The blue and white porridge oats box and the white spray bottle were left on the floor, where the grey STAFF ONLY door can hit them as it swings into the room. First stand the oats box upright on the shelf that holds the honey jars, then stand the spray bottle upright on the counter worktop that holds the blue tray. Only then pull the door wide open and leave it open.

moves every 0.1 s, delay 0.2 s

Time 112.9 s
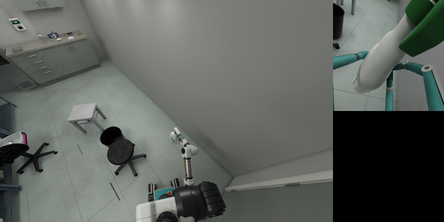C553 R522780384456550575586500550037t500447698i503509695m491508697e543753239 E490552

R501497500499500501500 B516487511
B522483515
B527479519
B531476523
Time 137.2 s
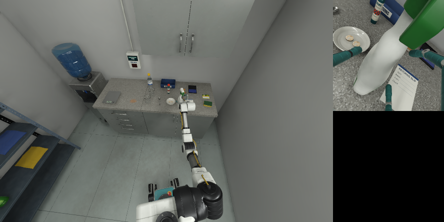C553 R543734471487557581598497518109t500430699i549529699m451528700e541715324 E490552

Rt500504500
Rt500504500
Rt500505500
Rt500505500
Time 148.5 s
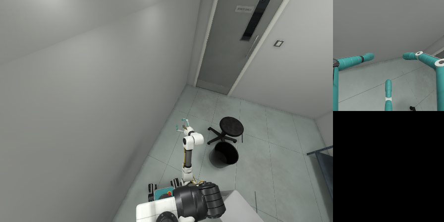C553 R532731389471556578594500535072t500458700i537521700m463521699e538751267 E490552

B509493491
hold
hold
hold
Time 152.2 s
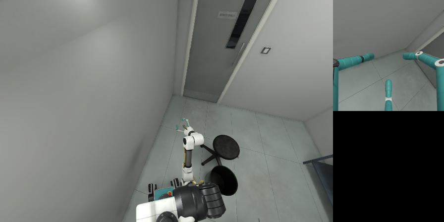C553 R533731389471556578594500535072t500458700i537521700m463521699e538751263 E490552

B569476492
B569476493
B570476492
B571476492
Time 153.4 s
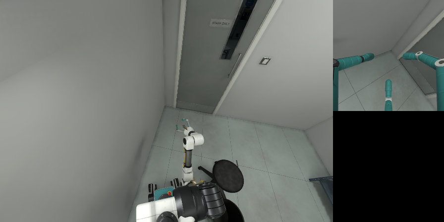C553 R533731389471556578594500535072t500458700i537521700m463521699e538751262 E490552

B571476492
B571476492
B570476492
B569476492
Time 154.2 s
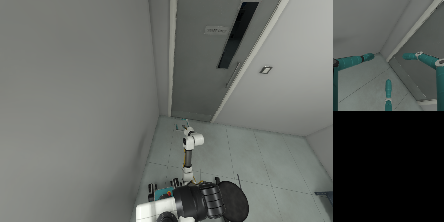C553 R533731389471556578594500535072t500458700i537521700m463521699e538751263 E490552

B561479493
B559480493
B558481494
B556481494
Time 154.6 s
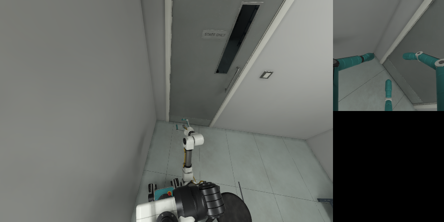C553 R533731389471555578594500535072t500458700i537521700m463521699e538751263 E490552

B553482494
B551483494
B549484495
B546484495
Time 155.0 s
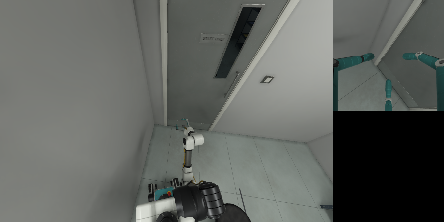C553 R533731389471555578594500535072t500458700i537521700m463521699e538751266 E490552

B543485495
B540486495
B538487496
B535488496
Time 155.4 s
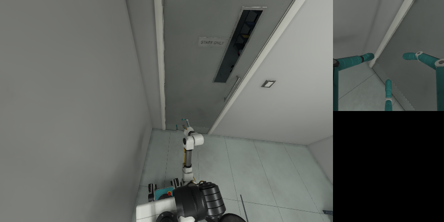C553 R532731389471556578594500535072t500458700i537521700m463521699e538751266 E490552

B532490496
B529491497
B526491498
B522492498
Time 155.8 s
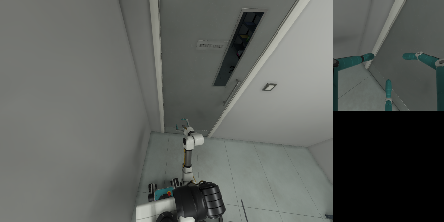C553 R532731389471556578594500535072t500458700i537521700m463521699e538751265 E490552

B519494498
B516495498
B513496498
B510497499
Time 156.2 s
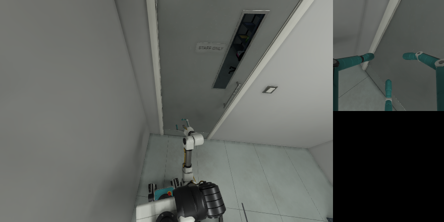C553 R532731389471556578594500535072t500458700i537521700m463521699e538751266 E490552

B507498499
hold
hold
hold
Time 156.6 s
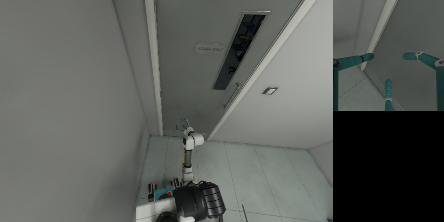C553 R532731389471556578594500535072t500458700i537521700m463521699e538751266 E490552

hold
hold
hold
R509497501500501500500t500501500i499499500m501499500
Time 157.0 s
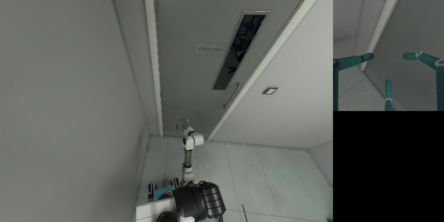C553 R532731389471555578594500535072t500458700i537521700m463521699e538751266 E490552

R519495504500502500500t500503500i497498500m503498500
R534493507500504500500t500511498i486492498m514492498
R545492510500505500500t500501500i499499500m501499500
R555491512500506500500t500499500i501501500m499501500
R562489514500506500500t500496501
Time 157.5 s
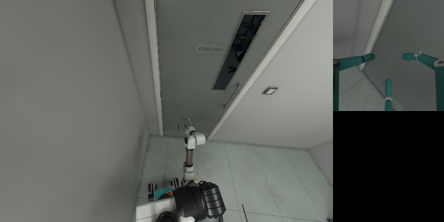C553 R538730391472555578594500534063t500462699i533519699m467519699e540751268 E490552

R566487515500507500500
R568487516500507500500
R568487516500508500500
R569487516500508499500
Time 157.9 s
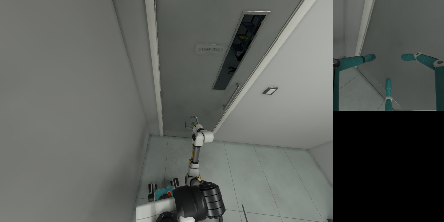C553 R559727396478556580596500527065t500461700i533519699m467519699e551749277 E490552

R569487515500508499500
R569486515500508499500
R569487515500508500500
R569487516501508500500
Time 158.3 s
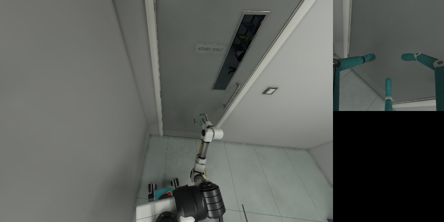C553 R578724401484556581598500520065t500461700i533519699m467520699e559746283 E490552

R568487516501508500500
R568487516500507500500
R568486516500507500500e537477518
R569486516500508500500
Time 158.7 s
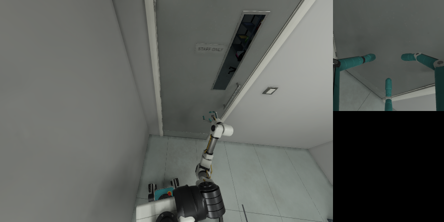C553 R603720408491556582599500511065t500461700i533519699m467520699e571739292 E490552

R569486515500508499500
R569487515500508499500
R568487515501508499500
R568487515501508500500
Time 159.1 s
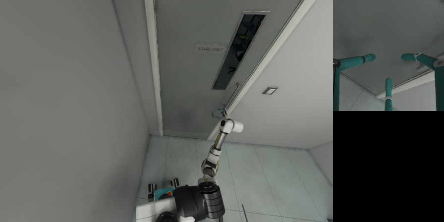C553 R625717413497556583600500503065t500461700i533519699m467520699e582731297 E490552

R562488514501507500500
R555488512500507500500
R544490509
R535492507500505499500
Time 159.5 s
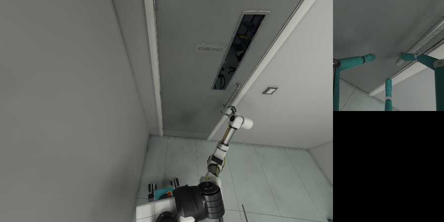C553 R646713419503556583600501496065t500461700i533519699m467520699e591721303 E490552

R522494503
R511496501
hold
hold
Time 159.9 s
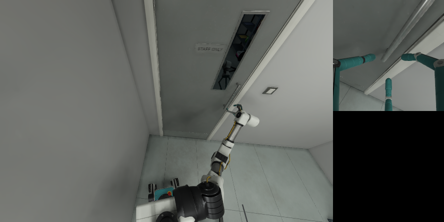C553 R656712421507556582600500492065t500461700i533519699m467520699e595717305 E490552

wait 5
R498498498
hold
hold
hold
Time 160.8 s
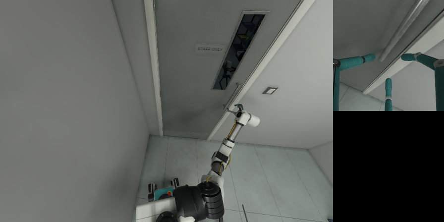C553 R657711421508556582600500491065t500461700i533519699m467520699e595716305 E490552

R500500507t500503500i498499500m502499500
R501503517t500505500i496498500m504498500
R502506529t500505500
R503509539i497498500m503498500
R504511547t500510498i487492498m512493498
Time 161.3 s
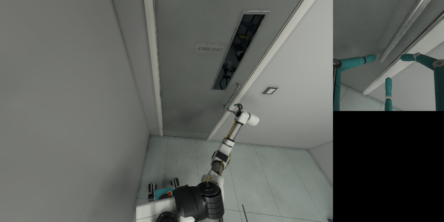C553 R658713426508556582600500491057t500465700i530518699m470518699e595714307 E490552

R505511551501500500500t500502500i498498500m502499500
R505509549t500498500i502501500m499501500
R504507542m494503501
R503505533
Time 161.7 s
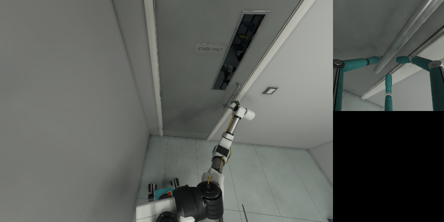C553 R659717441507556582600500491048t500469699i526515699m474515699e595703315 E490552

R502503523
R501500513
hold
hold
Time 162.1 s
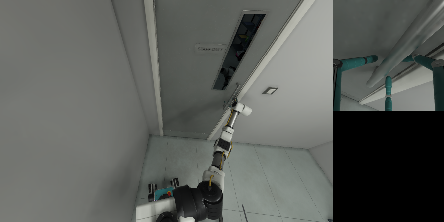C553 R660719451507556583600500491054t500466699i529516699m471517699e595693321 E490552

Rt500502500i499499501m502499500
Rt500508500i495497501m506496500
R497499499t500511500i491495501m510494500
Rt500511500i491494500m510494500
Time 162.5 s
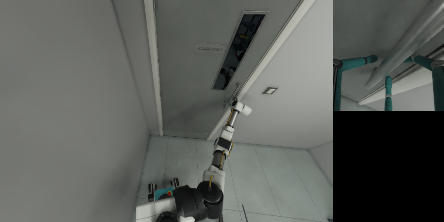C553 R661719452507556583600500491048t500469699i525515699m473515699e595692322 E490552

Rt500511500i490494500m510495500
Rt500511500i490494500m510495500
Rt500501500i499500500m501500500
Rt500509497i488493496m512493496
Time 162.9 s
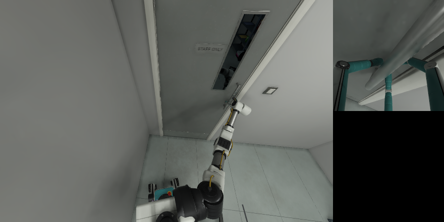C553 R660719452507556583600500491023t500482699i515509699m484509699e595692322 E490552

Rt500502500i498499500m501499500
Rm502498501
Rt500500502i502501502m498501502
Rt500510497i487492495m513492495
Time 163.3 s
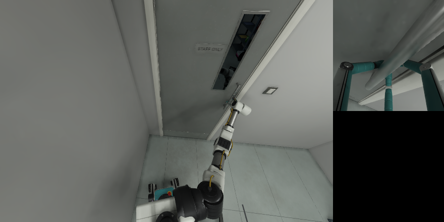C553 R660719452507556583600500491008t500488699i508505699m491505698e595692322 E490552

Rt500501500i500500501m501499500
Rt500506498i493496497m507496497
Rt500498501i504503501m497503502
Ri503502501
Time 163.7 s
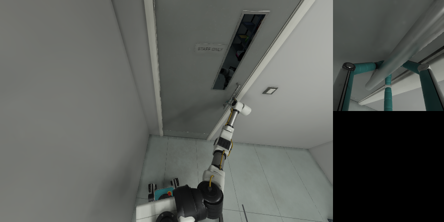C553 R660719452507556583600500491000t500492698i505502698m494502698e595692322 E490552

hold
Rt500499501
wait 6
R497497497
hold
hold
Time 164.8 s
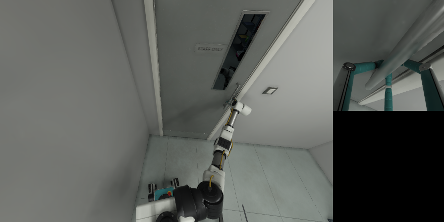C553 R660719452507556583600500491007t500490700i508505700m492505699e595692322 E490552

R498498497
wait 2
R498498494
R497497491
R496498488
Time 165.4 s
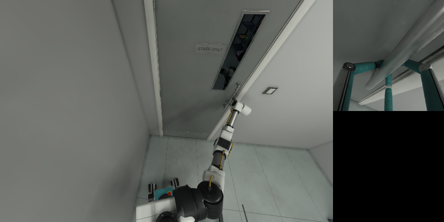C553 R660719451507556583600500491007t500490700i508505700m492505699e595693321 E490552

R496497485t500501499
R495497480
R495497476500499500500
R494497470
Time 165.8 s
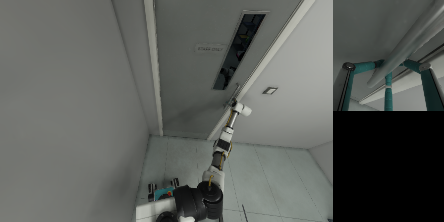C553 R660719449507556583600500491008t500488700i508505700m492505699e595696320 E490552

R493496465t500506498m499498500
R492496460m499497500
R490496456t500508497m498496500
R488496452500499500500t500509497
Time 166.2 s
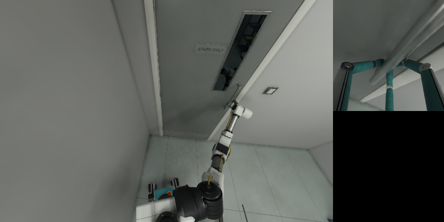C553 R658719441507556583600500491011t500485701i508505700m492508700e594705314 E490552

R486496449t500509497m499496499e500532469
R484496445t500509497m500495499e498533467
R482496441500498500500t500509497
R479497439m501494499
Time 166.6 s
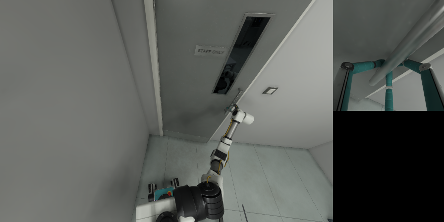C553 R654718426507556583600500492010t500487700i508505700m490507700e593719303 E490552

R477497438t500509497
R475497439t500510497
R473497440m502494499
R472497441499498501500
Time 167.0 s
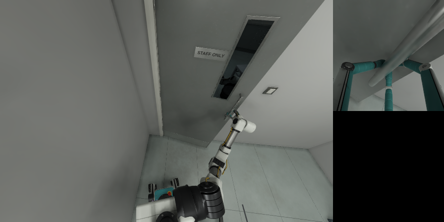C553 R648718408506556583600499493009t500488700i508505700m490506700e589730292 E490552

R470497441m502493499
R468497442m503493498
R467497444500498500500m503493498
R467497447t500509498m503493498
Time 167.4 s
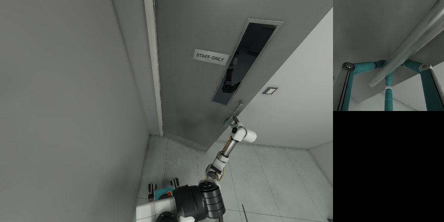C553 R641718393505556583600500494008t500490699i508505700m490506700e585736285 E490552

R469497452
R472498458m503493498
R474498463
R478498469t500507497
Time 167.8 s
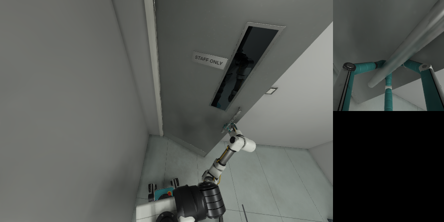C553 R630718375504556583600499495006t500491700i508505700m491505700e576744274 E490552

R481498474500499501500
R485499479
R489499484m501496499
R493498490t500506498
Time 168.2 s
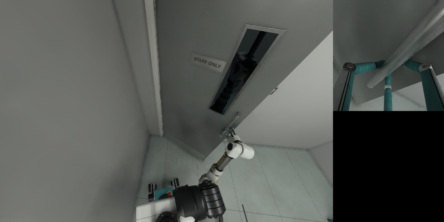C553 R623718366504556583600500496005t500491699i508505700m492503699e572747270 E490552

R497498494m501497500
hold
Rt500505498m500498500
hold
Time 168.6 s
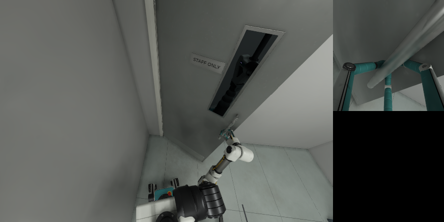C553 R621718363503556583600500496005t500491699i508505700m492503699e571748268 E490552

hold
R500498499t500505498m500498499
R500498500m500499499 B498500500
R500498503m499499500 B496501500
R500498505t500504499m499499500 B494501500
R500498507 B492501500
R500498510m499500500 B490501500
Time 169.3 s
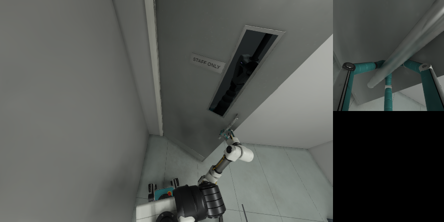C553 R621718364503556583600500496005t500491699i508505700m492504699e571748268 E490552

R500498512 B488501500
R500498515 B487502500
R500498516m499500501 B486502500
R500498518m500501501 B485502499
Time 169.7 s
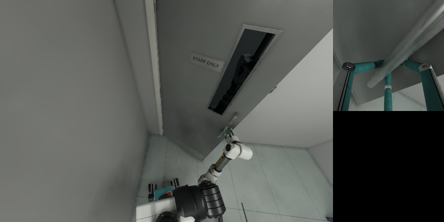C553 R621718368503556583600500496007t500489700i508505700m492504699e572747270 E490552

R500498518 B484502499
R500498519 B484502500
R500498519t500507497 B484502500
R500498519t500508497 B485502500
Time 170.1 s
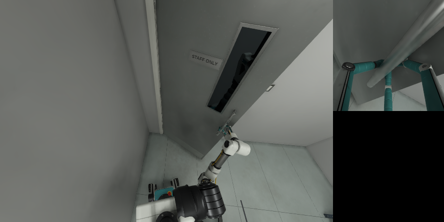C553 R620718373503556583600500496008t500488700i508505700m491505700e572746274 E490552

R501498518 B485502500
R501498517 B486501500
R501498515t500508497 B487501500
R501499514 B489501500
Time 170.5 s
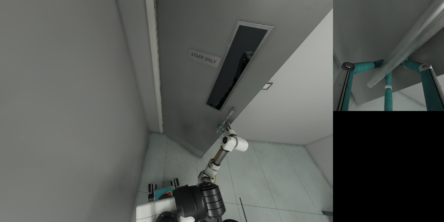C553 R620718380503556583600500496008t500489700i508505700m491505700e573745277 E490552

R501498511t500509497 B491501500
R501498509t500509497 B493501499
R501498507 B494501499
Rt500509497
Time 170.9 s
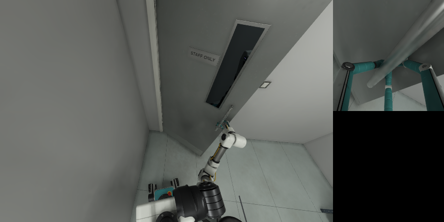C553 R620718386503556583600500496007t500489699i508505700m491505700e573744280 E490552

R502498501 B499500500
B499500500
R502498500t500509498
R501498499 B499500500
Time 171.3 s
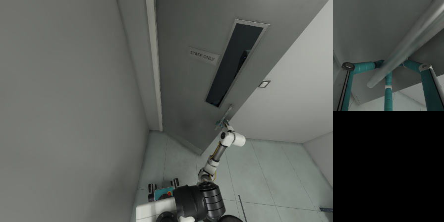C553 R620718388503556583600500496007t500490699i508505700m491505700e573743281 E490552

R501498500 B498500500
R501498501 B497501500
R502498501 B496501500
R501498502t500507497 B496501500
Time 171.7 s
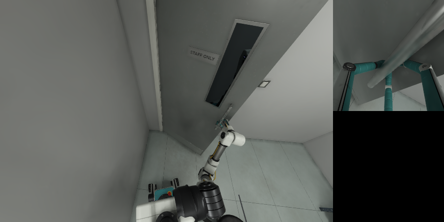C553 R619718388503556583600500496006t500491700i508505700m491505700e573743281 E490552

R501498503 B495500500
R501498504 B495500500
R502498504 B494501500
R502498505 B494501500
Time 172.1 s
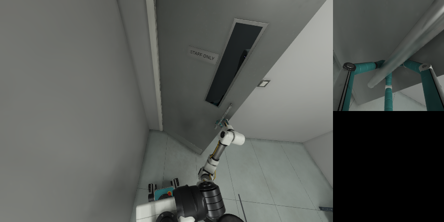C553 R619718390503556583600500496006t500491699i508505700m491505700e573743282 E490552

R501498506 B493501500
R501498507 B493501500
R502498508 B492501500
R501498508 B492501500
